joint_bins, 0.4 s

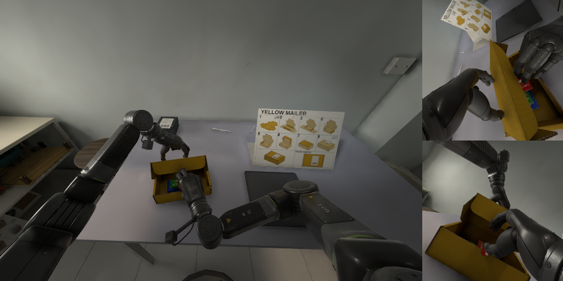R joints 53 29 -96 120 -43 -82 99, 457 2 102, 74 23 -63, 63 5 77, 36, tips 15 21 124, 23 72 125, 6 72 125, -10 40 66, -22 40 59. L joints 68 11 -44 69 69 -88 -41, 559 16 133, 0 9 -100, -12 99 9, 73, tips 14 -3 124, 23 -91 126, 6 -90 126, -10 -40 66, -21 -39 59. Torso joints 244. Base. Head -15 36. Camera 120 -22 592, 73 -20 -65, -25 -97 2

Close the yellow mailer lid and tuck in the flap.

128 128 129 130 134 127 125 101 128 128 128 128 128 128 128 130 128 128 128 128 128 128 128 127 129 128 130 128 128 129 189 129 126 128 127 129 128 128 129 128 128 128 128 128 128 128 128 128 128 128 128 128
